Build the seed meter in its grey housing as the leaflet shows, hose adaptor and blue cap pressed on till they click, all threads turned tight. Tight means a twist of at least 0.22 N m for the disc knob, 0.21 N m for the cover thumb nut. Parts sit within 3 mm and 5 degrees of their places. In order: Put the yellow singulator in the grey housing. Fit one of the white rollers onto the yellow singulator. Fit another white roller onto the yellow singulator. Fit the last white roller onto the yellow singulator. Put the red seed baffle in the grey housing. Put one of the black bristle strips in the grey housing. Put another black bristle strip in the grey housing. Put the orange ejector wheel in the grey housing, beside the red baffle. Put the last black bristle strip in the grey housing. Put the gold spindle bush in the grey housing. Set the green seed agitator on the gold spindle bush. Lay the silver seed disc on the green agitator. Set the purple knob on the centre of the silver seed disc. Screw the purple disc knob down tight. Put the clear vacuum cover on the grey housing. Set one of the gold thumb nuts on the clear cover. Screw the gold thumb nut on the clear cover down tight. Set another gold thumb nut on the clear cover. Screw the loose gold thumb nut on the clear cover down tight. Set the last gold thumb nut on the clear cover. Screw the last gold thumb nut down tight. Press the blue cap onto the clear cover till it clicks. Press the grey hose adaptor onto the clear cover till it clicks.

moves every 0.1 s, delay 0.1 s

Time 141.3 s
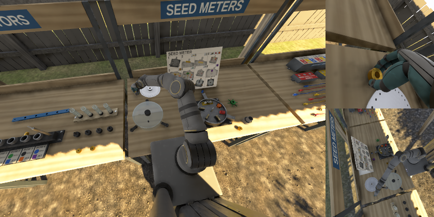C558 R452666392498600503421496561024t513521604i520557605m505557605e529581329 E490558

R580474475499491500500
R580472475499492500500
R580472475499492500500
R580472476499492500500
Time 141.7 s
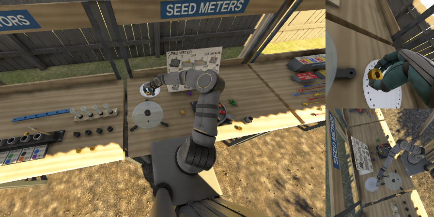C558 R476659385497600503416496554024t513521604i520557605m505557605e549574324 E490558

R580472476499491500500
R580474476499491500500e565508451
R580477475499491500500e557512449
R580481476500492500500e549515448
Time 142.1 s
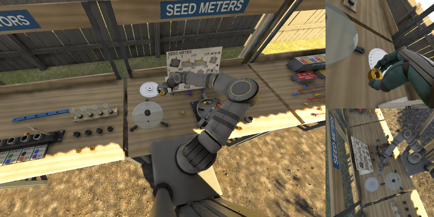C558 R503649376497600502411496545024t513521604i520557605m505557605e573573309 E490558

R580485476499492500500e541516449
R580489476499492500500e533518452
R580494476499491500500
R580499476499491500500
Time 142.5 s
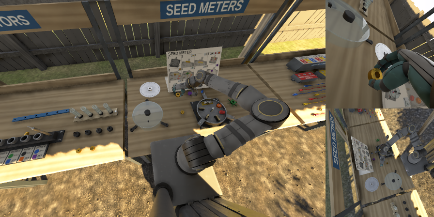C558 R530643368497600502407496537024t513521604i520557605m505557605e588578291 E490558

R580503476500491500500
R580507476499492500500
R579510476499492499500
R577512477499492499500
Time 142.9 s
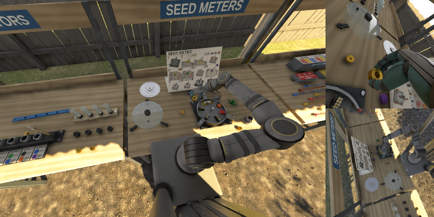C558 R560644358496600502403496526024t513521604i520557605m505557605e595585276 E490558

R572513479500492500500e507519489
R557510483500494500500e506518494
R540508488499496500500e504513499
R521504494
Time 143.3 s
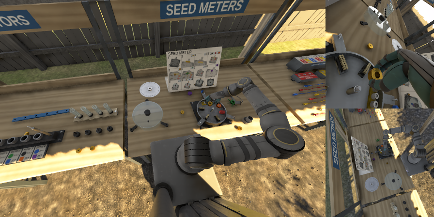C558 R583648351496600502402496518024t513521604i520557605m505557605e597591273 E490558

hold
hold
hold
hold
hold
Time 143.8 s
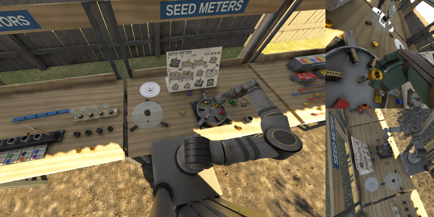C558 R587649350497600501401496517024t513521604i520557605m505557605e597592273 E490558

R499500501
R498500501
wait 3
R500501498501500499500t502515496
R500502496502500498500
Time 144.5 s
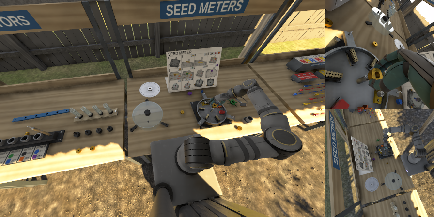C558 R587649350497600501401497517024t513521604i520557605m505557605e597592273 E490558

R500505496
R499507498
R499509500
R500509501
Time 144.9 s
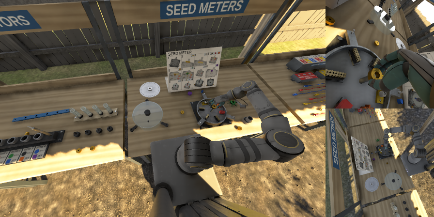C558 R587652349498600503401498517024t514521604i520557605m505557605e597592272 E490558

R500509501
R500508500
R499510500
R499513500
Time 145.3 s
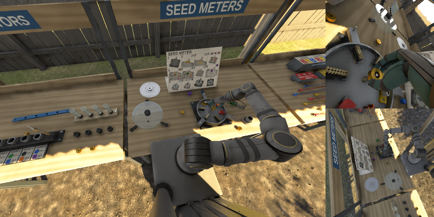C558 R587655349498600503401498517024t514521604i520557605m505557605e598593272 E490558

R499516501
R500517501
R500516501
R500516500
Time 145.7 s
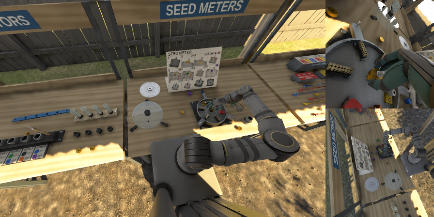C558 R587661349498600502401498517024t514521604i520557605m505557605e598596273 E490558

R500512500
R500508501
hold
hold
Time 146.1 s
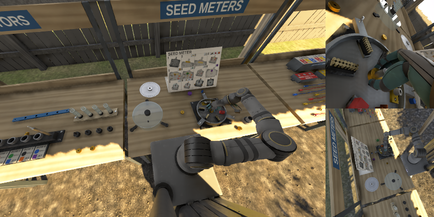C558 R587664349498600503401498517024t514521604i520557605m505557605e598597273 E490558

R499501500
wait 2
Rt500512497i500495499m500494498
Rt500504500i500498500m500498500
Rt500499500i500501500m500501500
Rt500499500m500501500
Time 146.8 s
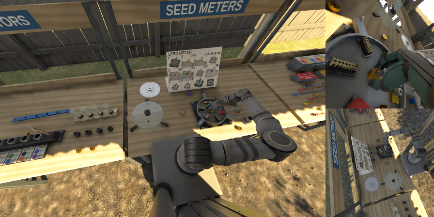C558 R587664349498600503401498517025t514519605i520557605m505558605e598597273 E490558

Rt500499500i500502500m500502500
Rt500498500i500503500m500503500
Rt500496500i500504500m500504500
Rt500495500
Rt500495500
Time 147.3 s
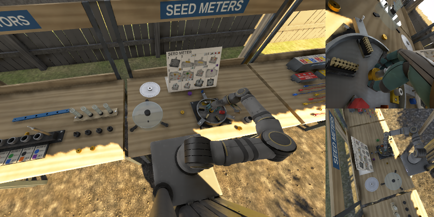C558 R587664349498600503401498517033t514516604i520562605m505562605e598597273 E490558

hold
hold
R500497501
R501492502
R504483507500504500500t501500500i500501500
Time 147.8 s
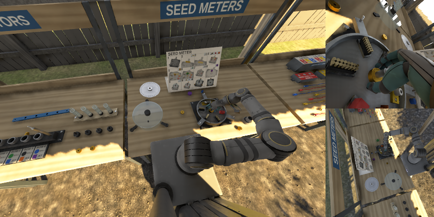C558 R587664349498600502401498517036t513514604i520562605m505563605e598597273 E490558

R509475515500510500500t500499500i500504500m500503500
R520472530500522500500t499496500i500507500m500507500
R532473544500533501500e497495516
R545481551500543501500e497498520
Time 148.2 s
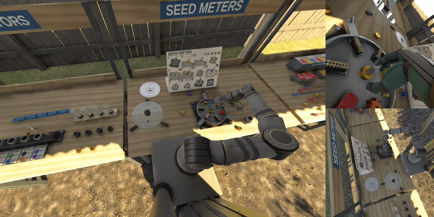C558 R590657353498600503404498527041t514512604i520566605m505566605e598594274 E490558

R554489550500548501500e497502519
R563500539500551500500
R569510527500551500500
R573519513501550500500
